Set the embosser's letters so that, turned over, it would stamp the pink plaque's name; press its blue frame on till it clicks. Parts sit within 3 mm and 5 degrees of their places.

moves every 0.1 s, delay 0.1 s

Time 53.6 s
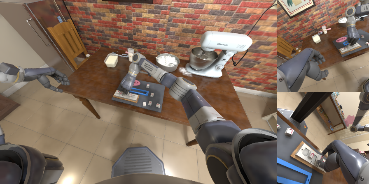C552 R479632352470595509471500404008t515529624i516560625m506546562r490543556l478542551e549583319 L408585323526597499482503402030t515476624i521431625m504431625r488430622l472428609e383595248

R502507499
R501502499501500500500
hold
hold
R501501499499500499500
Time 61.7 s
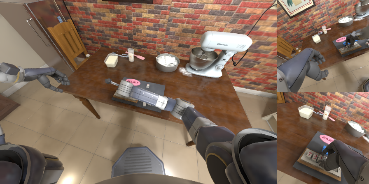C552 R473635354471595508526500596007t515532624i515562625m507545563r490543556l478541551e555607306 L408585324526597499482503402030t515476624i521431625m504431625r488430622l472428609e383595249

hold
R501500499
hold
hold
R501500499501501501500
R501502498
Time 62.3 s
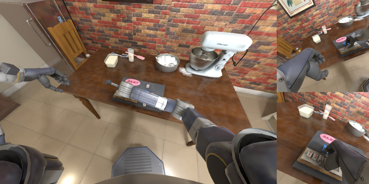C552 R473636354471595508526500596007t515532624i515562625m507545563r490543556l478541551e555607305 L408585324526597499482503402030t515476624i521431625m504431625r488430622l472428609e383595249

R501503498
R501503499
R501504500
R501504499
hold
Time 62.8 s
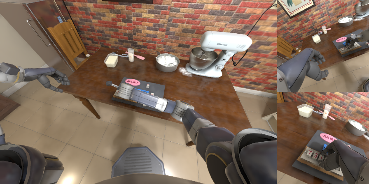C552 R473638354470595509527500596007t515532624i515562625m507545563r490543556l478541551e555608305 L408585324526597499482503402030t515476624i521431625m504431625r488430622l472428609e383595249

R501500499
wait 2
Rt501507498i501492498
Rt499500500i500499500
R501499499t500498500i500501500
R501498499t500497500i500503500
R501493500t500497500i500504500
R502487499t500493500i500508500m500500502r500499502l500499501
R507479496500499500500t500492500i500508500m500498506r500496504l501497503e505492506
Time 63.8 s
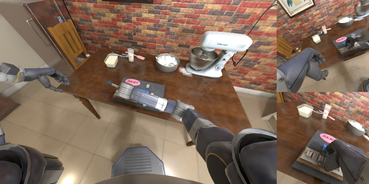C552 R473636354470595509527500596015t515527624i515568626m507545563r490543556l478541551e555608305 L408586324526597499482503402030t515476624i521431625m504431625r488430622l472428609e383595249

R515474492500497500500m500498507r500499505l500498505
R529477486500493500500m500499507r500499503
R541485480500489500500m500500505r500501505l500500502
R548493478500488500500m500500504l500501503e548512475
R549499477499487500500e549512468
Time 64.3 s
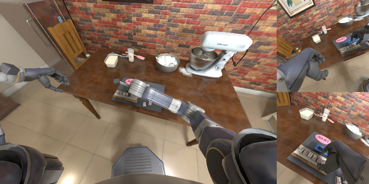C552 R490626346469595505513499599023t515520624i515573626m507543573r490541563l478539556e572610299 L408586324526597499482503402030t515476624i521431625m504431625r488430622l472428609e383595249

R548504477499487500500r500500502e546513459
R544509478500488500500l501500501e540513453
R534515483500491500500r500499501
R522520489500495500500r500499501
R512519495500497499500l500499501
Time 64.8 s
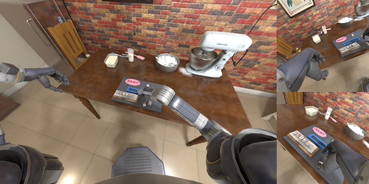C552 R509631337469595499495500600023t515520624i515573626m507543574r490541565l479540559e589616281 L408585324526597499482503402030t515476624i521431625m504431625r488430622l472428609e382595249

R505514498
R502508499
hold
hold
hold
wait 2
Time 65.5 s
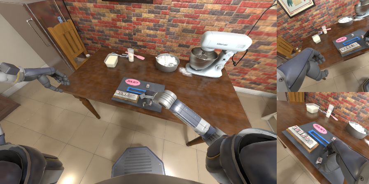C552 R511637336469595498493500600023t515520624i515573626m507543574r490540566l478539560e592618273 L408585324526597499482503402030t515476624i521431625m504431625r488430622l472428609e383595249

R501500500
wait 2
R501500499
hold
R501500499t501504500i500494500
R501503499t501505500
R500508499t500505500i500494500
R500510500t500504500i500493500
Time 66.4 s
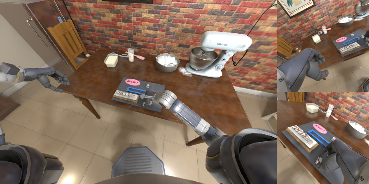C552 R511638337470595498493500600017t515524624i515569626m507543574r490540566l478539560e591619272 L408585324526597499482503402030t515476624i521431625m504431625r488430622l472428609e383595249

R500510499t500504500i500494500
R501509499t500504500i500493500
R501506499t500504500i501493500
R501503499t500499500i501493500
Rt500504499i501494498
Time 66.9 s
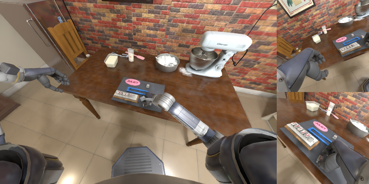C552 R511642337469595498493500600009t515528625i515561626m507543574r490540566l478539560e591620270 L408585324526597499482503402030t515476624i521431625m504431625r488430622l472428609e383595249

Rt501510497i502489495m500500497r500500497l501501498
Rt501517495i502487494
Rm500500497r500500497l501501497
R500498500m500500497r500500497
R500493499m500500497r500500497l500500498
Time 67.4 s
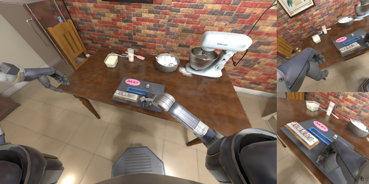C552 R511643337470595498493500600008t515529624i516559625m507543571r490540563l479540557e591620270 L408585324526597499482503402030t515476624i521431625m504431625r488430622l472428609e383595249

R500487499m500500497r500500497l500500498e502494509
R498479501500501501500e501492517
R495473504500503500500m500500497r500500497l500501498
R485472510499508500500
R474475517500513500500m500500497r500501497l500501498
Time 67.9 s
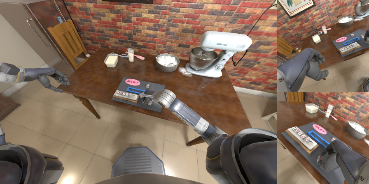C552 R509634338469595499495500600008t515529624i516559625m507544567r490540559l479540554e590617277 L408585324526597499482503402030t515476624i521431625m504431625r488430622l472428609e383595249

R466487521500516500500e463487547
R464500522500517500500m500501498l500501498e460488539
R471511517501514500500r499501499e468495522
R482517510501509500500e480501508
R493517504501505501500e492504499
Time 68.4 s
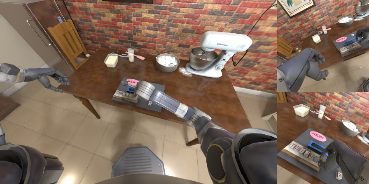C552 R492632348470595507524500597008t515529624i516559625m507545564r490542556l478542551e571613297 L408586324526597499482503402030t515476624i521431625m504431625r488430622l472428609e383595248

R499513500t502515496m500501499r500502499
R501506499
hold
R500500499
hold
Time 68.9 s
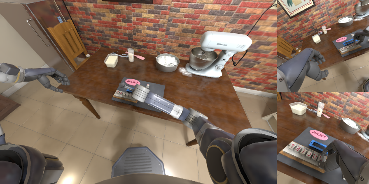C552 R491636349470595508527500596009t516529624i516559625m507546563r490543555l478542551e570614296 L408586324526597499482503402030t515476624i521431625m504431625r488430622l472428609e383595249

hold
hold
R502500500500500499500
R502502500
R501503500
R501504500
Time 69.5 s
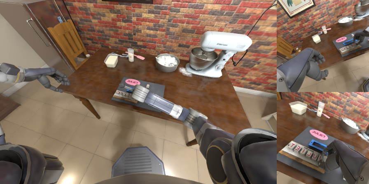C552 R491637349471595508527500596009t516529624i516559625m507546563r490543555l478542551e570614296 L408586324526597499482503402030t515476624i521431625m504431625r488430622l472428609e383595249

R501504500
R501504499
hold
hold
hold
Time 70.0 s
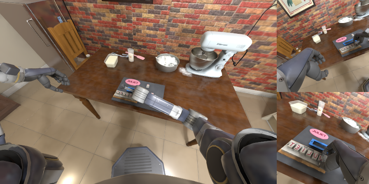C552 R491639350471595508527500596009t516529624i516559625m507546563r490543555l478542551e570615295 L408586324526597499482503402030t515476624i521431625m504431625r488430622l472428609e383595249

hold
Rt501507498i501493498
R501499499t499500500i500499500
R501498499t500498500i500501500
R501497499t500497500i500503500
R501493499t500497500i499504500
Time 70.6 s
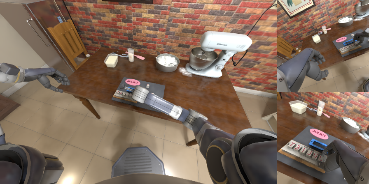C552 R491639350471595508527500596012t515527624i515561626m507546563r490543555l478542551e570615295 L408586324526597499482503402030t515476624i521431625m504431625r488430622l472428609e383595249

R501488501t500493500i499510500m500500502r500499502l500499501
R504482507t500487500i500516500m500498506r500496504l500500503
R507479515499499499500t500491500m499499504r500499505l500499503
R512486528m499499508r500499503l501498506e503484515
R516497537500500498500r500500506e506486512
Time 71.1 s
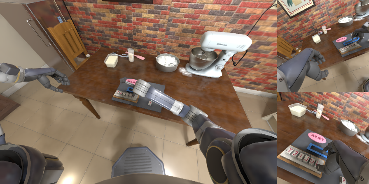C552 R493631355472596507526500597030t515515624i515577626m506544567r490541560l478541554e570611299 L408586324526597499482503402030t515476624i521431625m504431625r488430622l472428609e383595249

R515510532m500500505l500500503
R509519519500500499500m500500503r500500504l500500502
R504519507r500500502
R502514501
R502507500
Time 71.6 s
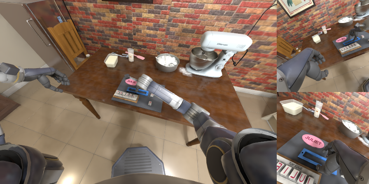C552 R498638366474596507526500597031t515515624i515579626m506544574r490540566l478539559e572609300 L408585324526597499482503402030t515476624i521431625m504431625r488430622l472428609e383595248

Rl501500501
R501500499
hold
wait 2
R501503499
R501507498
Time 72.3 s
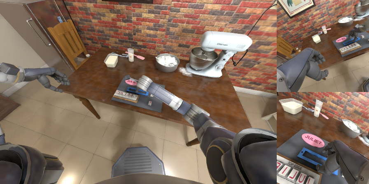C552 R498639367474596507526500597031t515515624i515579626m506544574r490540566l479539560e572610300 L408586324526597499482503402030t515476624i521431625m504431625r488430622l472428609e383595249

R501510499
R501510499
R501509499
R501506499
R500503499
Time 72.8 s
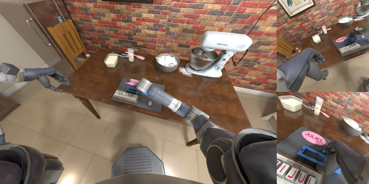C552 R498644367474596507526500597031t515515624i515579626m506544574r490540566l479539560e571612298 L408586324526597499482503402030t515476624i521431625m504431625r488430622l472428609e383595249

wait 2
R501500499t500505500i500495500
hold
R500499499i500495500
Rt500504500i500495500
Rt499500500i500499500
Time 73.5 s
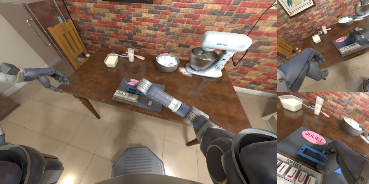C552 R498644366474596507526500597026t515518624i515575626m506544574r490540566l479539560e571612298 L408586324526597499482503402030t515476624i521431625m504431625r488430622l472428609e383595249

Rt500503500i500495499m500500499r500500499l500500499
Rt500505499i500494499m500500497r500500497l500500497
Rt500507499i500493499
R501498500m500500497r500500497
R501496500m500500497r500500497l500500498
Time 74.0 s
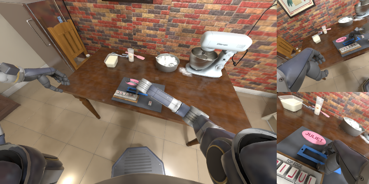C552 R498644367474596507526500597025t515518624i515573625m506544571r490540563l479539557e571612298 L408585324526597499482503402030t515476624i521431625m504431625r488430622l472428609e383595249

R501492499m500500497l500500498e502495504
R501488498t501506499m500500497r500501498l500501498
R501482499
R498477498
R488476492m500500498r500501498l500500499
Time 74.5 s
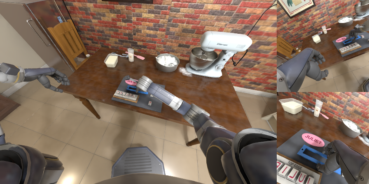C552 R498638366474596507526500597025t515519624i515573625m506544568r490541560l478540555e572610300 L408586324526597499482503402030t515476624i521431625m504431625r488430622l472428609e383595248

R478479486
R468487480e480492512
R463494477e476494511
R467500479e476497507
R474504483e480500503
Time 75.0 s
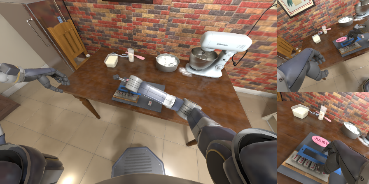C552 R483631357474596507526500597025t515519624i515573625m506544566r490542559l478540554e563606305 L408586324526597499482503402030t515476624i521431625m504431625r488430622l472428609e383595248

R484505489e488501501
R493507494
R498505497
R500501498500500501500
hold
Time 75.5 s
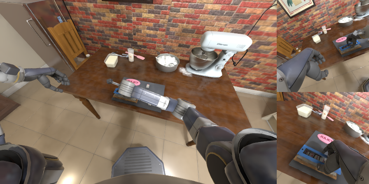C552 R476634353473596507526500597025t515519624i515573625m506544566r490542559l478540554e557607306 L408585324526597499482503402030t515476624i521431625m504431625r488430622l472428609e383595249

hold
R500502500
R500504501499500500500
R500506500
R501506499
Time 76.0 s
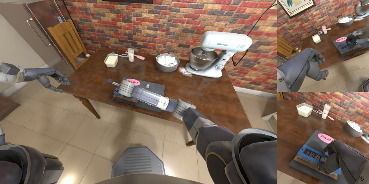C552 R476635354473596506526501596025t515519624i515573625m506544566r490542559l478540554e556607305 L408586324526597499482503402030t515476624i521431625m504431625r488430622l472428609e383595249

R501507499
R501506500
R501505499t499506499i501494499
R501503499
hold
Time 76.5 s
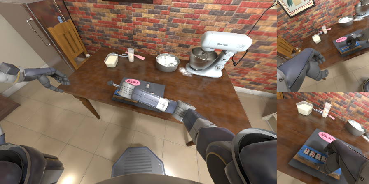C552 R476638353473596506526501596025t515519624i515573625m506544566r490542559l478540554e557608304 L408586324526597499482503402030t515476624i521431625m504431625r488430622l472428609e383595249

R501500499
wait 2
Rt500503500i500497500
R501499499t500499500i500499500
R501496499t500498500i500501500
R501493499t500497500i500503500
R500491499501500500500
R500492499t500499500i500503500m500500503r500500502l500500502
R501495500m500500505r500500503l500499504
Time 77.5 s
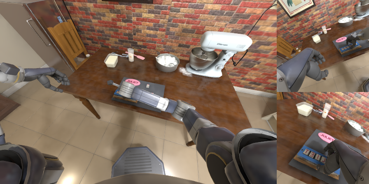C552 R476636353473596507526500596030t515515624i515576626m506544566r490542559l478540554e556608305 L408586324526597499482503402030t515476624i521431625m504431625r488430622l472428609e383595249

Rm500500506r500500504
Rm500500505r499500503l501499503
hold
Rt500504500i500495500m500500502r500499504l501500502
Rt500512500i500489500
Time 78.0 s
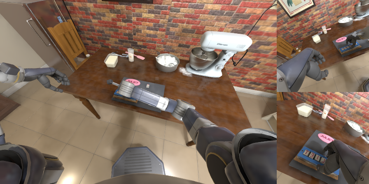C552 R476635354473596507526500596030t515515624i515577625m506544573r490542563l479539558e556607305 L408586324526597499482503402030t515476624i521431625m504431625r488430622l472428609e383595249

Rt501505500i501495499r500499502
Rt500501500i500497500
Rt500503500i500496500
Rt500503500i499497500
Rt500504500i500496500
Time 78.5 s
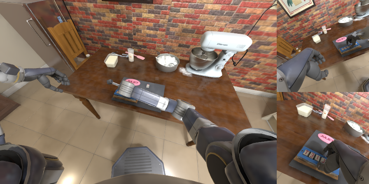C552 R476635354473596507526500596020t515522624i515570625m506544574r490540566l479539560e556607305 L408586324526597499482503402030t515476624i521431625m504431625r488430622l472428609e383595249

Rt500501500
Rt501505499i501494499m500500499r500500499l500500499
Rt500501500i500498500m500500501r500499500l500499500
Rt500505499i500495499m500500499r500500499l500500499
R501500499t499500501i499503501m500500501r500500501l500500501
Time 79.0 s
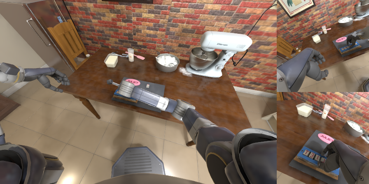C552 R476635354473596507526500596011t515528624i516564625m506543574r490540566l479539559e556607305 L408586324526597499482503402030t515476624i521431625m504431625r488430622l472428609e383595249

R501501499
R501502499
R501503499t500499500i500501500
R501504499
R501505499
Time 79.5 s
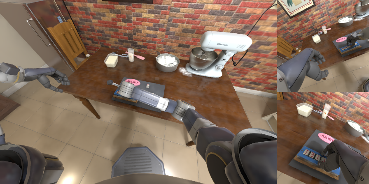C552 R476636354473596507526500596012t515527625i515566626m506544574r490540566l478539560e556608305 L408586324526597499482503402030t515476624i521431625m504431625r488430622l472428609e383595249

R501507499
R501509499e501500500
R501511499
R500513499
R500514499t500501500
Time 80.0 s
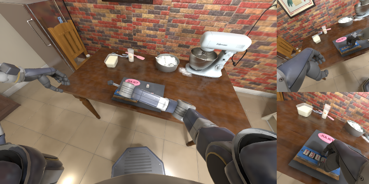C552 R476637355473596508526500596013t515527624i515566626m506544574r490540566l478539560e557608305 L408586324526597499482504402030t515476624i521431625m504431625r488430622l472428609e383595249

R500515498
Ri499501500
hold
hold
R500507499t500491501i499511500
R501499499t500480501i499522499
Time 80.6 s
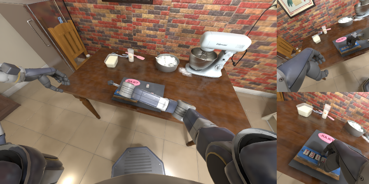C552 R476637355473596508526500597013t515527624i515566625m506544574r490540566l478539560e557608306 L408586324526597499482504402030t515476624i521431625m504431625r488430622l472428609e383595250

R501495499t500473500i500528498
R500491497t499477499i500513499
R500484497t500494499i501502500
R501478498t500503500i500496501
R501471499e497487510
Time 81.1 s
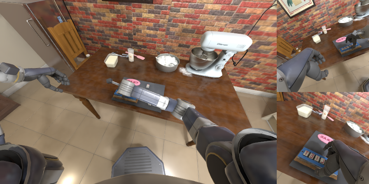C552 R476632354473596507526500596048t515503624i515589624m506544574r490540566l478539560e556607306 L408585324526597499482503402030t515476624i521431625m504431625r488430622l472428609e383595249

R502465499e497483512
R509461496e501484511
R517461491t500501500e506488508
R527466486e514494503
R534474484e520498499
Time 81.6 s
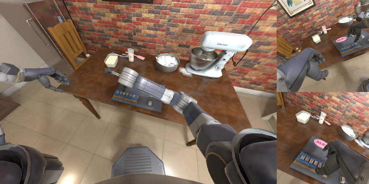C552 R481613351473596507526500596044t515507624i515587625m506544574r490540566l478539560e556600311 L408586324526597499482503402030t515476624i521431625m504431625r488430622l472428609e383595248

R532483485e521501496
R527490487
R519494490
R513496493
R507498496
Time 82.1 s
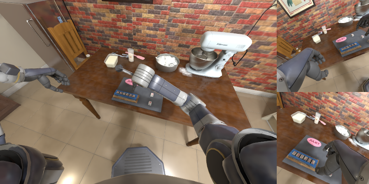C552 R495606345473596507526500596043t515507624i515587625m506544574r490540566l478539560e566601309 L408586324526597499482503402030t515476624i521431625m504431625r488430622l472428609e383595248

hold
hold
hold
hold
hold
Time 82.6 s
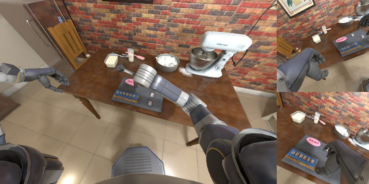C552 R496606344473596507526500596043t515507624i515587625m506544574r490540566l478539560e567601309 L408586324526597499482503402030t515476624i521431625m504431625r488430622l472428609e383595248

hold
hold
hold
hold
hold
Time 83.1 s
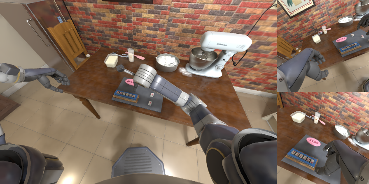C552 R495606344473596507526500596043t515507624i515587625m506544574r490540566l478539560e567601309 L408586324526597499482503402030t515476624i521431625m504431625r488430622l472428609e383595248

done
